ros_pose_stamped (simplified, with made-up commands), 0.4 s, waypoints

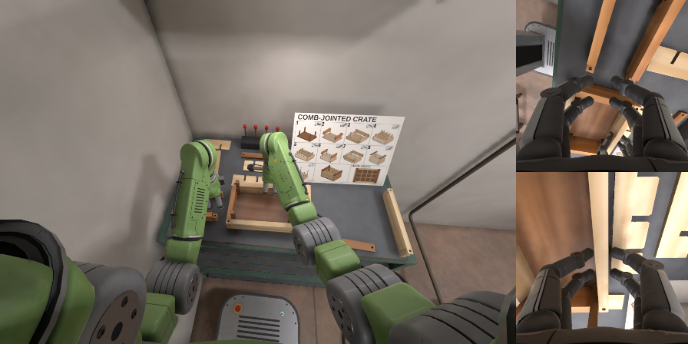R 554 1 64, -1 0 -100, 100 1 -1, 23, tips 18 -19 146, 18 20 146, -18 20 146, -18 -20 146. L 442 197 127, 1 0 -100, 95 30 1, 24, tips 19 20 147, 18 -20 147, -18 -21 146, -18 20 146. Base. Head 6 54. Camera 106 8 799, 58 6 -81, 10 -100 0
right_pose: {position: {x: 0.5543, y: 0.0006, z: 0.0644}, orientation: {x: -0.702, y: -0.712, z: 0.003, w: 0.002}}
right_gripper: {position: 0.0225}
right_thumb: {thumb_x: 0.0184, thumb_y: -0.0190, thumb_z: 0.1456}
right_index: {index_x: 0.0184, index_y: 0.0196, index_z: 0.1461}
right_middle: {middle_x: -0.0184, middle_y: 0.0200, middle_z: 0.1462}
right_ring: {ring_x: -0.0184, ring_y: -0.0197, ring_z: 0.1462}
left_pose: {position: {x: 0.4416, y: 0.1972, z: 0.1268}, orientation: {x: 0.591, y: 0.807, z: 0.001, w: 0.005}}
left_gripper: {position: 0.0239}
left_thumb: {thumb_x: 0.0185, thumb_y: 0.0199, thumb_z: 0.1466}
left_index: {index_x: 0.0184, index_y: -0.0200, index_z: 0.1465}
left_middle: {middle_x: -0.0184, middle_y: -0.0206, middle_z: 0.1462}
left_ring: {ring_x: -0.0184, ring_y: 0.0198, ring_z: 0.1460}
base: {forward: 0.0000, left: 0.0000, turn_left: 0.000}
head: {pan: 0.098, tilt: 0.950}

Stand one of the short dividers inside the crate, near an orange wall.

right_pose: {position: {x: 0.5551, y: -0.0038, z: 0.0696}, orientation: {x: -0.686, y: -0.727, z: 0.004, w: 0.002}}
right_gripper: {position: 0.0441}
right_thumb: {thumb_x: 0.0184, thumb_y: -0.0322, thumb_z: 0.1467}
right_index: {index_x: 0.0184, index_y: 0.0320, index_z: 0.1462}
right_middle: {middle_x: -0.0184, middle_y: 0.0314, middle_z: 0.1462}
right_ring: {ring_x: -0.0184, ring_y: -0.0322, ring_z: 0.1462}
left_pose: {position: {x: 0.4417, y: 0.1973, z: 0.1267}, orientation: {x: 0.591, y: 0.807, z: 0.001, w: 0.004}}
left_gripper: {position: 0.0240}
left_thumb: {thumb_x: 0.0185, thumb_y: 0.0200, thumb_z: 0.1466}
left_index: {index_x: 0.0184, index_y: -0.0201, index_z: 0.1465}
left_middle: {middle_x: -0.0184, middle_y: -0.0207, middle_z: 0.1462}
left_ring: {ring_x: -0.0184, ring_y: 0.0191, ring_z: 0.1453}
base: {forward: 0.0001, left: 0.0000, turn_left: 0.000}
